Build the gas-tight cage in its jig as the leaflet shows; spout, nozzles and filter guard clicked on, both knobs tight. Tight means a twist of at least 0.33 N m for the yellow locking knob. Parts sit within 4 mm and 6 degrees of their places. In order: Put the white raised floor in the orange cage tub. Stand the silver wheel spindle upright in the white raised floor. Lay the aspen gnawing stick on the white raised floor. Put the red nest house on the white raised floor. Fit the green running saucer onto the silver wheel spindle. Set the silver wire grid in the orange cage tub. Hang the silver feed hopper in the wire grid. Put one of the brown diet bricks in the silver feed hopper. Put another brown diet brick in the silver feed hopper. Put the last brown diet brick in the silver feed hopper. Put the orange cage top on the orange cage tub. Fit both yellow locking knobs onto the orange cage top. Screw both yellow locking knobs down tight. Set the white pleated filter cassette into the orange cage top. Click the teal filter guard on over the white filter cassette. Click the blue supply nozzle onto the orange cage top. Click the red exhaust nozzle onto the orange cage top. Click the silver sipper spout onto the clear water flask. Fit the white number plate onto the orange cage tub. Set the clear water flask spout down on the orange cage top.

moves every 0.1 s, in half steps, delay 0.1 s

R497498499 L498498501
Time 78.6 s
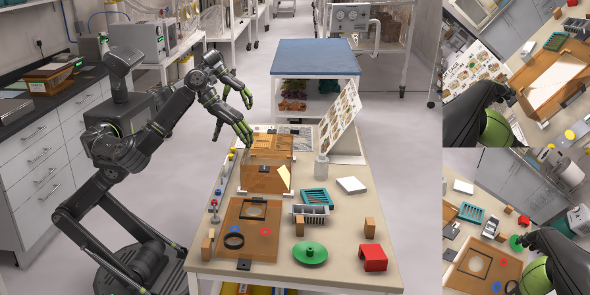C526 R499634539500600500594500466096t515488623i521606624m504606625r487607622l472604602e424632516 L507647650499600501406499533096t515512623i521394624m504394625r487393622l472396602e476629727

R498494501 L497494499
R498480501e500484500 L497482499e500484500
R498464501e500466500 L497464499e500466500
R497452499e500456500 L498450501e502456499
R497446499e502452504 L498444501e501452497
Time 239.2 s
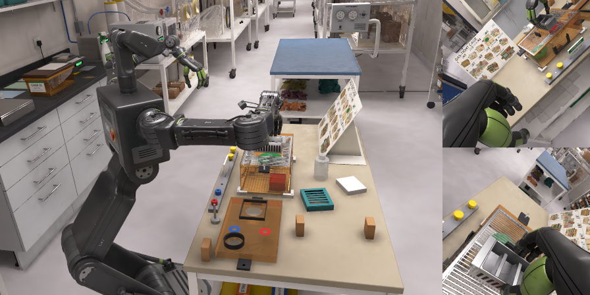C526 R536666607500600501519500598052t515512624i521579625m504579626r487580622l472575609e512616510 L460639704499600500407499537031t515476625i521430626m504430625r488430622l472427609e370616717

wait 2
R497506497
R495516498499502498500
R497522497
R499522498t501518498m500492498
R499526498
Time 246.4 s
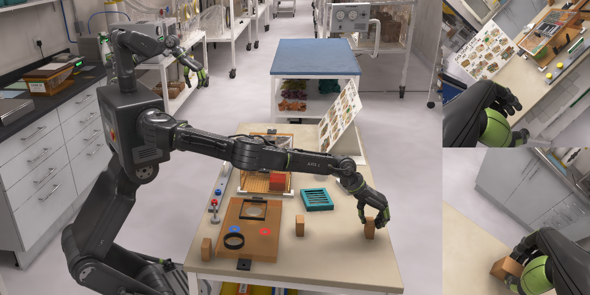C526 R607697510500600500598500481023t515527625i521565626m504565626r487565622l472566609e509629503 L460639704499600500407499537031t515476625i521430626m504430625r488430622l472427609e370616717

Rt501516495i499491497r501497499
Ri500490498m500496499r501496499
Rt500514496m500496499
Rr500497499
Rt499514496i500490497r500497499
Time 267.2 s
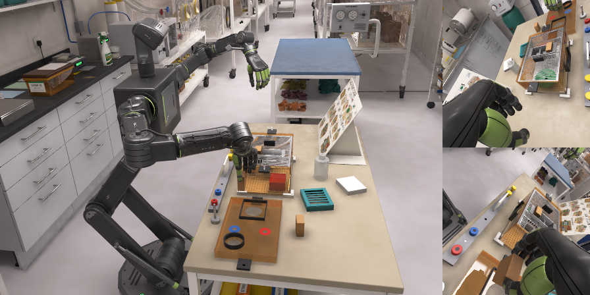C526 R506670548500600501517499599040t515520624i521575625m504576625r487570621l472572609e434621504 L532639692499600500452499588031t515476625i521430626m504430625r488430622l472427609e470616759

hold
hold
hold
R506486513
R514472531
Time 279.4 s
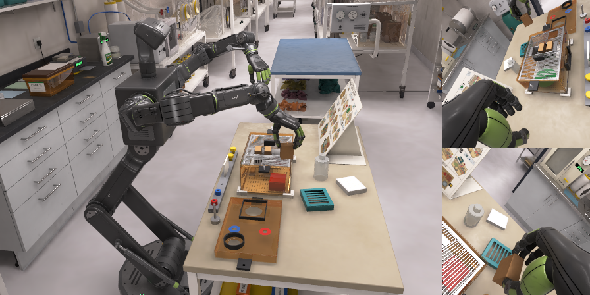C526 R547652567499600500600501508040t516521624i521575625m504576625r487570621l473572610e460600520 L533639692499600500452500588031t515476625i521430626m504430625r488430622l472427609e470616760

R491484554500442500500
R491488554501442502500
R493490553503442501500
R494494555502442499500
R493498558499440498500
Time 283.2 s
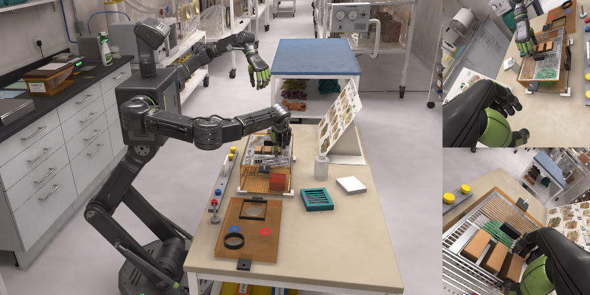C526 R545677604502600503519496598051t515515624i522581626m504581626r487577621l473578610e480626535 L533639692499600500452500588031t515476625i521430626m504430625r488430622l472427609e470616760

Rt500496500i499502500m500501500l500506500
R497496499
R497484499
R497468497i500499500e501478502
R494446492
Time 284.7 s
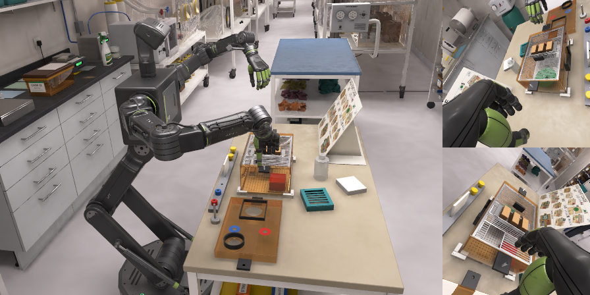C526 R525664561502600502534497594082t515498624i521595626m504595626r487596621l473595607e452621510 L532639692499600500452500588031t515476625i521430626m504430625r488430622l472427609e470616760

R451528390499512503500
R452526392498510501500
R453530394498510501500
R453532394498510501500
R451534395498512501500
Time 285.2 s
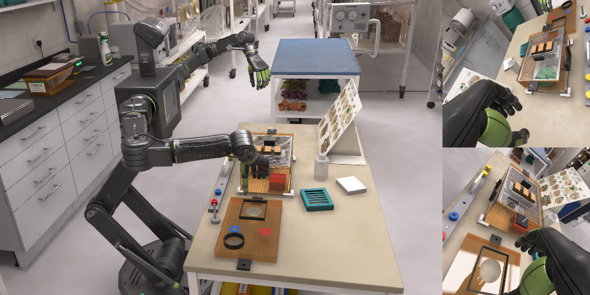C526 R513672532501600501543498590082t515498624i521595626m504595626r487596621l473594607e432624503 L532639692499600500452500588031t515476625i521430626m504430625r488430622l472427609e470616760

R452538397498512501500
R454542398498510501500
R456548401498508501500
R461552412498508501500
R471546439498508501500
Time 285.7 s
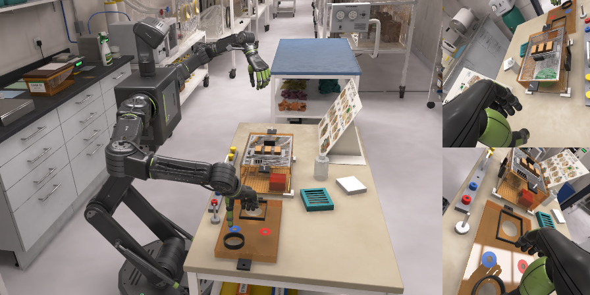C526 R500684504501600501552499586082t515498624i521595626m504595626r487596621l473594607e420627502 L532639692499600500452499588031t515476625i521430626m504430625r488430622l472427609e470616760

R483536466
R492518488
hold
hold
hold
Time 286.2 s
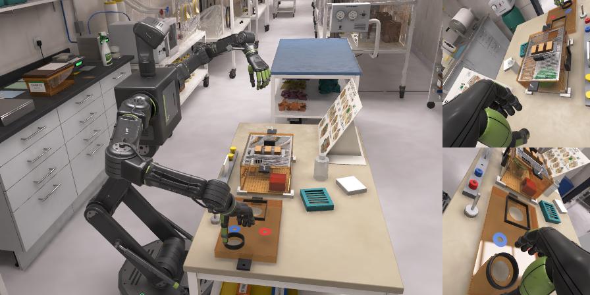C526 R497691497500600500554500584082t515498624i521595626m504595626r487596621l473594607e419629502 L532639692499600500452499588031t515476625i521430626m504430625r488430622l472427609e470615760

hold
R499498503
hold
hold
R497496503
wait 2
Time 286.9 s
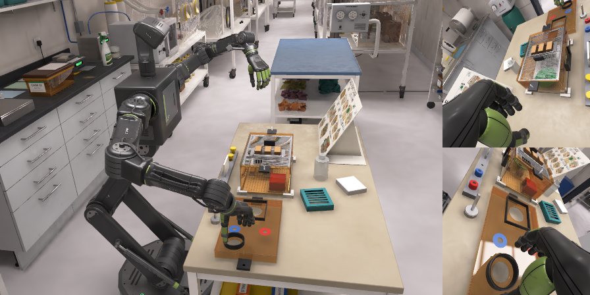C526 R497691498500600500554500584082t515498624i521595626m504595626r487596621l473594607e419629502 L532639692499600500452499588031t515476625i521430626m504430625r488430622l472427609e470615760

R498520501
R498540501
R499542503
R496530502
R496516502502500499500
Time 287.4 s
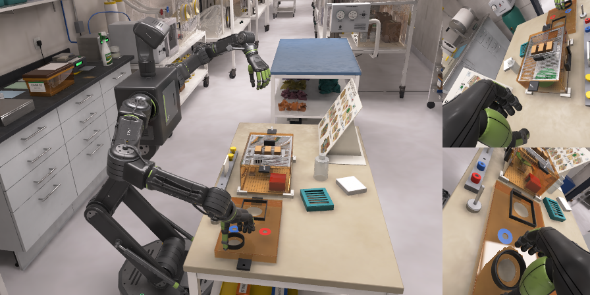C526 R497698498500600500554500584082t515498624i521595626m504595626r487596621l473594607e421630502 L532639692499600500452499588031t515476625i521430626m504430625r488430622l472427609e470615760

hold
hold
Rt500507500i500495500m500494500r500493500l500494502
Rt500513500i500489500m500488500r500487500l500487502
Ri500489500r500487500l500487501
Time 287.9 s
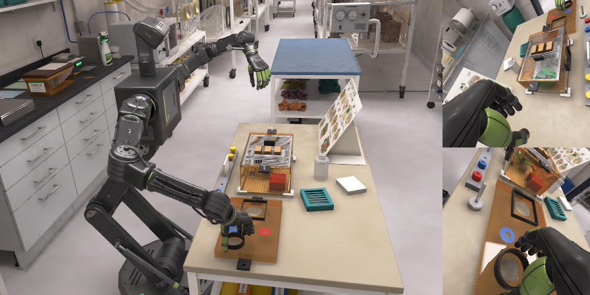C526 R497700498500600501554499584077t515501624i521593626m504593626r487593621l473590609e421631502 L532639692499600500452499588031t515476625i521430626m504430625r488430622l472427609e470615760

Rt500512500i500489500m500488500r500488500l500491500
Rt500499500i500489500m500488500r500488500l499491499
Rt500501500i500500499m500500499r500497500l500502500
Rt501520499i500493500m500497499
Rt503542492i500486498m500495498
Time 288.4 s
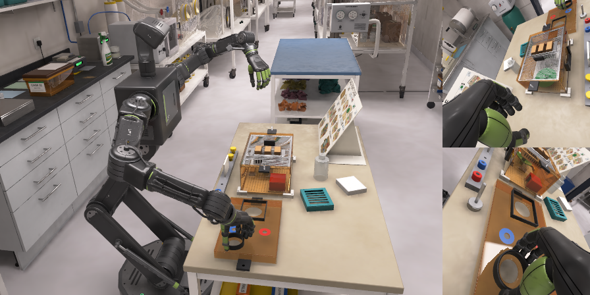C526 R497700498500600501554499584062t515505624i521582625m504582625r487577621l472578609e421631502 L532639692499600500452499588031t515476625i521430626m504430625r488430622l472427609e470615760

Rt505552485i499477496m500489497
Rt504547485i499474495m500486497
Rt505547484i499469494m501481496r500497500l500497500
Rt505546485
hold
Rr501494499
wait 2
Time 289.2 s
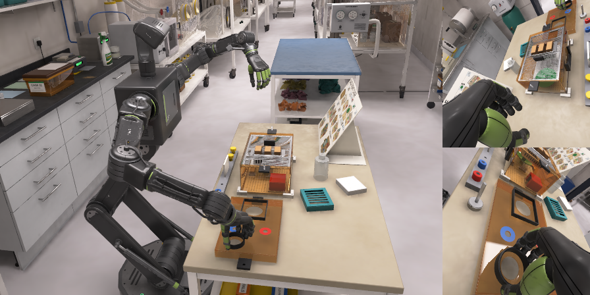C526 R497700498500600501554499584057t515512624i522585625m504585625r487576621l473579609e421631502 L532639692499600500452499588031t515476625i521430626m504430625r488430622l472427609e470615760

R498482501
R497466497
R491454480
R486448463
R487434466
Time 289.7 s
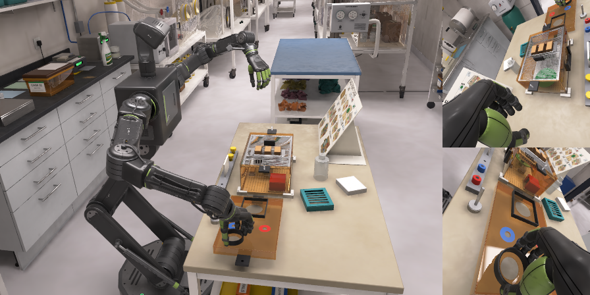C526 R495692493500600500554500584057t516512625i522585625m504584625r487575621l473579609e420629502 L532639692499600500452499588031t515476625i521430626m504430625r488430622l472427609e470616760

R492420482
R498398495502500499500t504547484r500497500
R499382503
R503380516
R508394532t503547484r500499500
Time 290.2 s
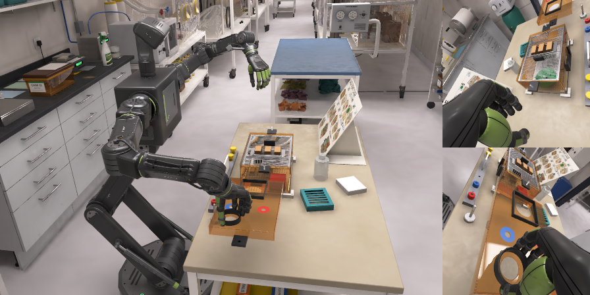C526 R495669491499600499554501584057t516512625i522585625m504584625r487575622l473579609e419626501 L532639692499600500452499588031t515476625i521430626m504430625r488430622l472427609e470616760

R518416564e502482499 Le500502500
R525436596e503484501
R530454616
R530470622
R530478622
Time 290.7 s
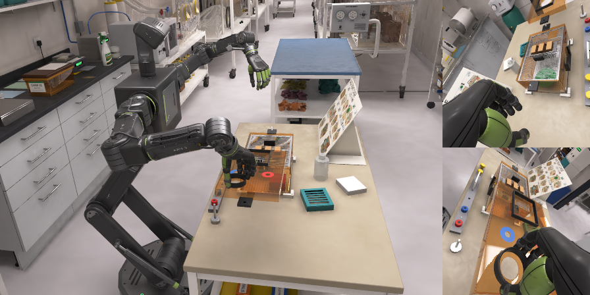C526 R501652513499600499554502584057t516512624i522585625m504584625r487576622l473579609e420622501 L532639692499600500452499588031t515476625i521430626m504430625r488430622l472427609e471616760

R532484621
R532490621
R532494621e543494507
R532496621e551490510
R530500622e559490515
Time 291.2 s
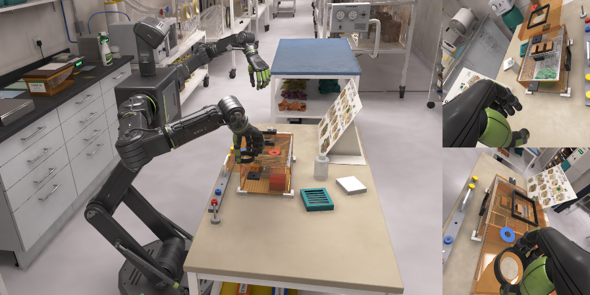C526 R510650545499600499554502584057t516512624i522585625m504585625r487576622l473579609e430621503 L532639692499600500452499588031t515476625i521430626m504430625r488430622l472427609e471616760

R530504620e566490521
R531508620
R530512616t502547484r501497499
R526518609
R521522581
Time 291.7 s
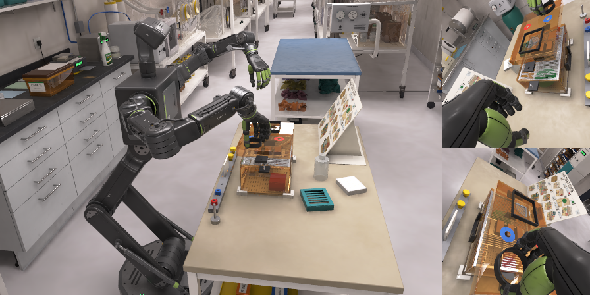C526 R519653577499600499554502584057t515512624i522585625m504585625r487576622l473579609e449618509 L533639692499600500452499588031t515476625i521430626m504430625r488430622l472427609e471616760

R513520549
R504510518i498469494r501495499
R497500503
hold
R498496496505500496500
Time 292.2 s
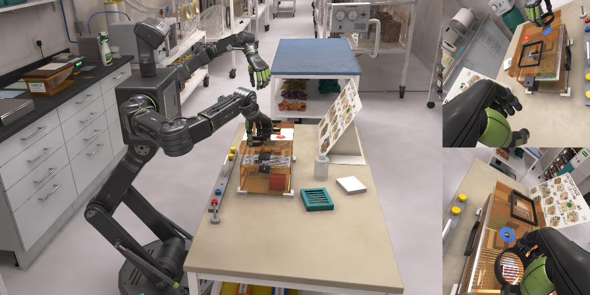C526 R522657587499600499554501584057t514512624i521585625m504585625r488576621l473579609e458619514 L532639692499600500452499588031t515476625i521430626m504430625r488430622l472427609e470616760

R499496498
hold
R497496499
R497504499506498499500
R498512496508498499500e494504496
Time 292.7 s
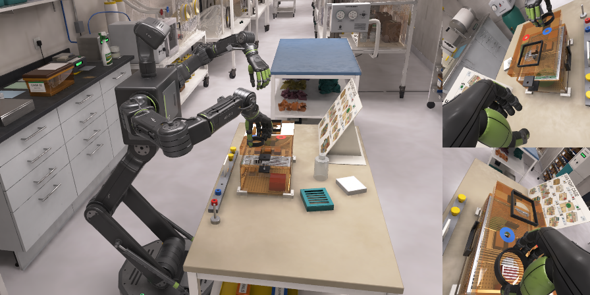C526 R522658587500600500554500584057t514512624i521585625m504585625r488576621l473579609e457620513 L533639692499600500452500588031t515476625i521430626m504430625r488430622l472427609e470616760

R498516496510500498500e494510496
R497516497508500499500t505547484e494514496
R497518497506500499500
R497514499
hold
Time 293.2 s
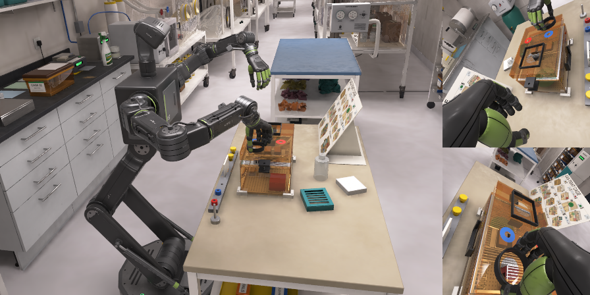C526 R522663586499600505553497585057t515512624i521585625m504584625r488576621l473579609e456622512 L533639692499600500452499588031t515476625i521430626m504430625r488430622l472427609e470616760

R497498499
hold
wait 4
R497496497
hold
hold
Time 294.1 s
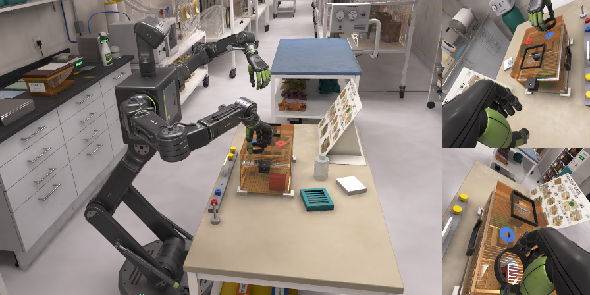C526 R522664586499600505553497585057t515512624i521585625m504584625r488576621l473579609e456623512 L533639692499600500452500588031t515476625i521430626m504430625r488430622l472427609e470616760

hold
R498502501503500497500
R498508501
R497512499
R497510499501500497500
R497506499
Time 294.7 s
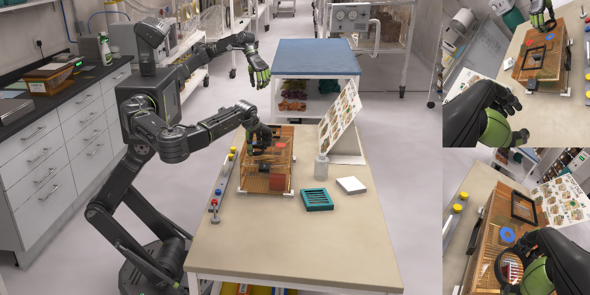C526 R522667586499600504553497585057t515512624i521585625m504584625r488576621l473579609e455624512 L533639692499600500452500588031t515476625i521430626m504430625r488430622l472427609e470616760

Rr500496500
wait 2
R497500499502500499500t502525496i499484499m501491499r500499500
Rt501500500i500500501m500499500r501500500
Rt500498500i500502500m500502500r500502500l500502500
R497500499502500499500t500496500i500504500m500504500r500505500l500505500
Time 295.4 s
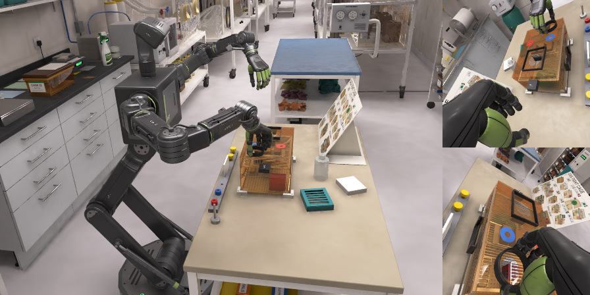C526 R522667586499600503553497585059t515511624i521586626m504585626r487576622l473579609e456624512 L532639692499600500452500588031t515476625i521430626m504430625r488430622l472427609e470616760

Rt500487499i500510499m500510500r500514500l500512499
Rt500487499i500511499m500511499r500515500l500512499
Ri500505499m500505499
Rt500499500i500497500m500498500l500503499
R497490499t500504501r500501500
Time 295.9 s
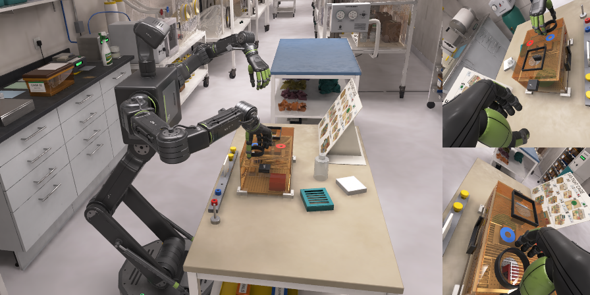C526 R522668586499600504553497585084t515497624i521597625m504596625r487591622l473592608e456624512 L532639692499600500452500588031t515476625i521430626m504430625r488430622l472427609e470616760

R497476499t500505501
R496460502i500498500
R495446504500498500500
R486444528500492500500t500512500i500488500m500488500r500489500l499488501
R473456562500484500500i500487500e529472520
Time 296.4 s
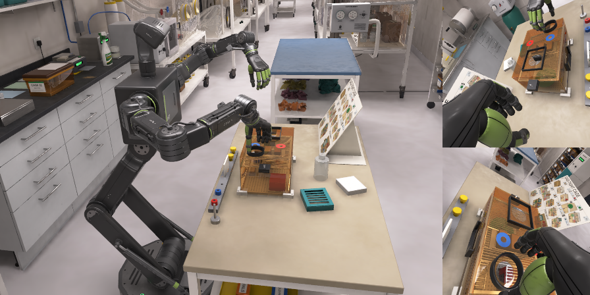C526 R521658587500600504552497586074t515502624i521591625m504592626r487592622l473591609e457621513 L532639692499600500452499588031t515476625i521430626m504430625r488430622l472427609e470616760

R461476590497478499500t500511500i500487500m500488500r500489500
R454494604497476499500t500509500i500495500l500499499
R453512606499474498500t500503500i500496500m500495500r500495500l500499499
R454526604499474498500t500503500r500496500
R454538599500476500500m500498500l500499500e556504556
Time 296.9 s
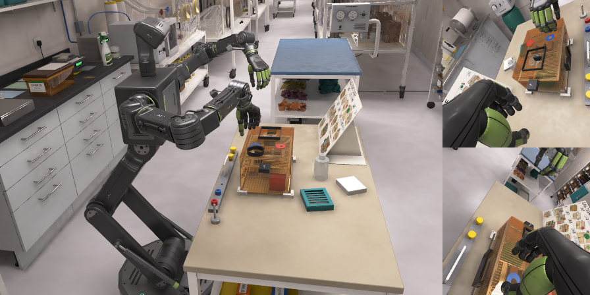C526 R512656610500600502535498594046t515516625i521577625m504578626r487579622l472579609e468617521 L532639693499600500452500588031t515476625i521430626m504430625r488430622l472427609e470616760

R455550595500478500500t501513498i500493499m500496499
R459562586499478498500t500504500i500498500m500498500
R462576578500480500500t500499500i500501500m500501500
R469588564500484500500m500502501
R476598546502490499500m500501500
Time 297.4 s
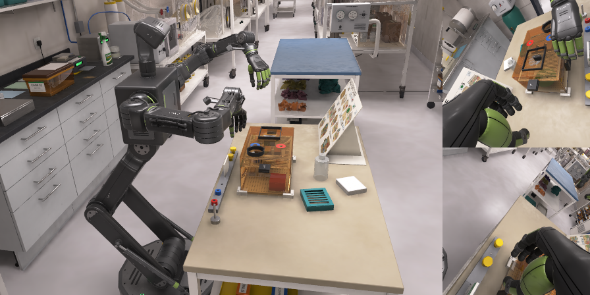C526 R501673637499600501513499599039t515521624i521574625m504575625r487576622l472578609e484625540 L532639693499600500452500588031t515476625i521430626m504430625r488430622l472427609e471616760

R485588526502494499500t500499500e512548527
R491562510
R496534502
R497514499
hold
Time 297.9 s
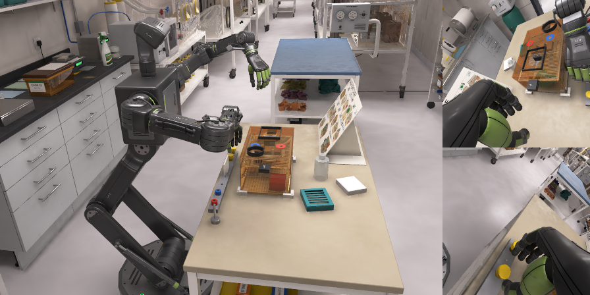C526 R499691642499600501509499600042t515518624i521575625m504575625r487576622l472578609e485634544 L532639692499600500452499588031t515476625i521430626m504430625r488430622l472427609e471616760

hold
hold
R497518499499498498500
R497538499
R497540497497500499500
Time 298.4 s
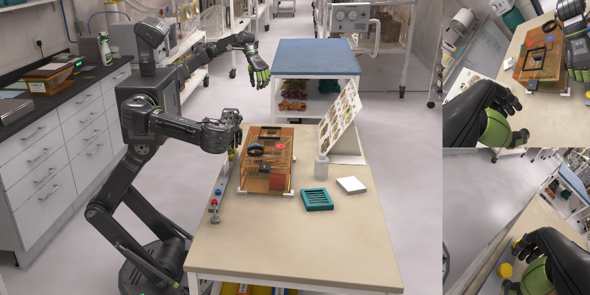C526 R499694642500600501508499600042t515518624i521575625m504575625r487576622l472578609e485635544 L532639692499600500452500588031t515476625i521430626m504430625r488430622l472427609e471616760

R499530498
R497516499500500500500
R497504499
hold
Rt500506500i500495500m500494500r500493500l500494500
Rt500512500i500489500m500488500r500488500l500488500
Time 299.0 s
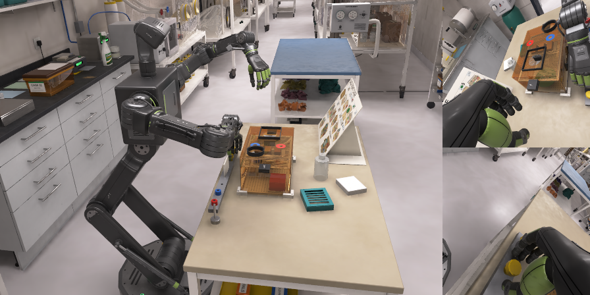C526 R499700642500600500508500600042t515518624i521575625m504575625r487576622l472578609e485639545 L532639692499600500452500588031t515476625i521430626m504430625r488430622l472427609e471616760

Ri500489500
Rt500508498i500496499m500498499r500495500l500495500
Rt501519494i499492498m500496498r500496500l500496500
Rt503531488i499486495m500493496
Rt503530487i499483494m500490496
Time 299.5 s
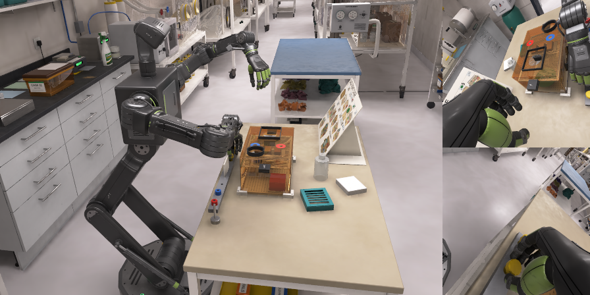C526 R499700642500600500508500600022t515530623i521567625m504567625r487565622l472567609e485639545 L532639692499600500452500588031t515476625i521430626m504430625r488430622l472427609e471616760

Rt503528489i499481494m501488496r500498500
Ri499480494l501499500
hold
Rt502527489i500481494
Rt502524490i500483494m501490496
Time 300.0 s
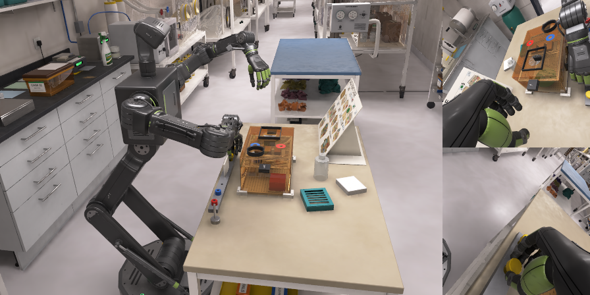C526 R499700642500600500508500600019t516532623i520566625m504566625r487561622l473564609e485639545 L532639692499600500452500588031t515476625i521430626m504430625r488430622l472427609e471616760

Rt501521493i500486496m500491497
Rt501518494i499487496
Rt501517494m500492497
R497496499t500515495i499489496 L497498497500502500500t500505500i500495500m500495500r500495500l500495500
R497484499t500514496i499490497m501493498 L489502490500508500500t500506500i500494500r500494500
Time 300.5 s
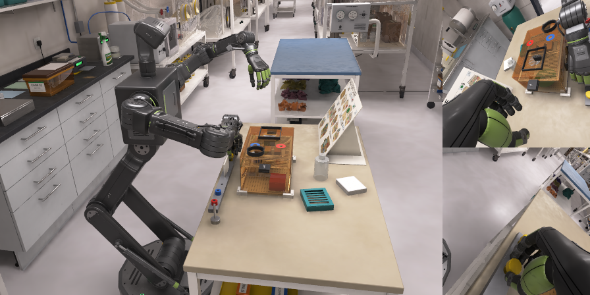C526 R499700642500600500508500600020t516531624i521566625m503566625r487561622l473563609e485639545 L532639692499600500453500588031t515476625i521430626m504430625r488430622l472427609e471616760

R499468498t500516495i499489497 L480510480500518500500r500495500
R498444496t501520493i499488496m501493497 L467532464500534500500
R499422494e502452490 L451556449500548500500
R504400481500496500500t502521493i500487496m500491497r500498500l500498500e498438486 L444572442500556500500
R514386463500490500500t502522492i500486496 L442582438500558500500
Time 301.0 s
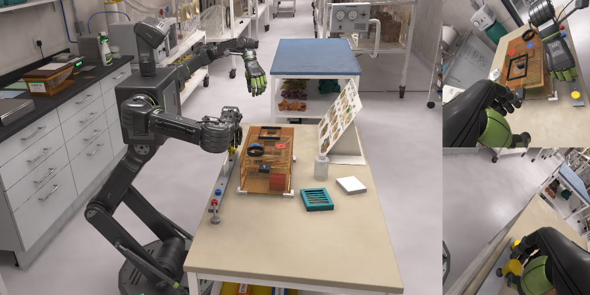C526 R499689642500600500508500600020t515530624i521566625m504566625r487561622l473563609e485632544 L526646685499600500475500597042t515482625i521425626m504425625r488424622l472423609e472617759

R521390440500486500500t502523492 L442588438500558500500
R529402422500482500500m501491497 L443588440500558500500e539506478
R534414408501478502500t501522493 L446590443498556501500
R539426400501474502500t501520493i499487496 L450592446498552501500
R542438392498472501500t501519494i499488496 L452596451500546500500
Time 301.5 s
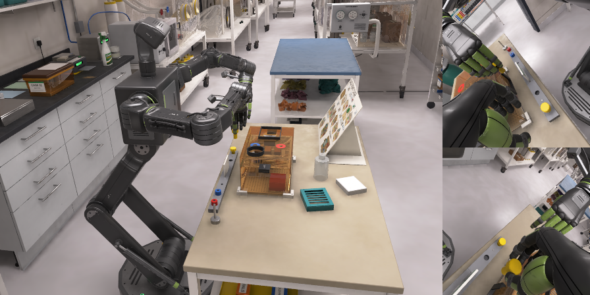C526 R505662625500600500494500600020t515531624i522565625m504566625r487559622l473561609e479621533 L511670670499600501529500596042t515482625i521424626m504425625r488424622l472422609e482619754

R543448389498472501500t501517495i499489497m500492497 L458590460500540500500
R543458385498470501500t501516495e483490481 L471570474498526501500
R546468381498470501500t501516495i499490497e489486490 L485546487498514501500
R547480379500470500500t501515496m501493498 L494522496e509502491
R547494379498470501500t501514496 Le502498499
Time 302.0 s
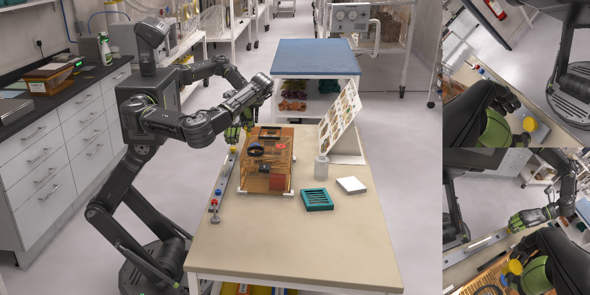C526 R517648595500600500468500595020t515530624i522565625m503565625r487559622l473561609e473619527 L502691661498600500557501582042t515482625i521424626m504425625r488424622l472423609e492627745

R545516384498470501500i499491498
R539540395498474501500m500494498
R526550430498482501500
R511546466t500513497i500492498
R501530488t500512497
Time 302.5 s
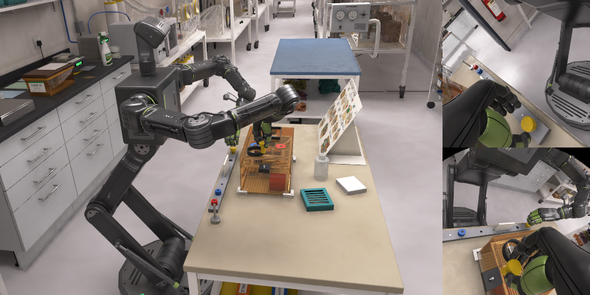C526 R528653568500600502447499585020t515530624i521565625m504565626r487559622l473561609e475621528 L502692661498600500557501582042t515482625i521424626m504425625r488424622l472423609e492626745

Rt500511497i500493498m501495498
Rt500510497i499494498
Rt500509497
Rt500509498i499495499m500496499
Rt501512497i500494498m500495498
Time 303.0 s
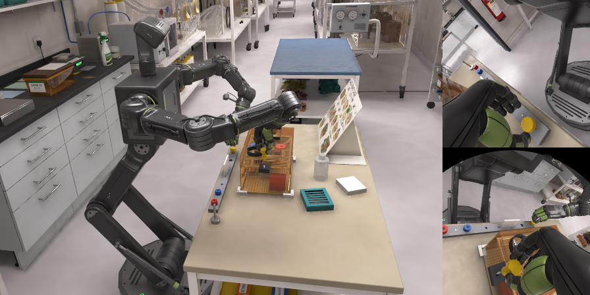C526 R528657567500600500446500584021t515529624i521565625m504565625r487559622l473561609e475623528 L502692661498600500557501582042t515482625i521424626m504425625r488424622l472423609e492626745

Rt501516496i500492498
R498500501m501494498
Ri499491498
R497500499500498500500
R497498499t501513496
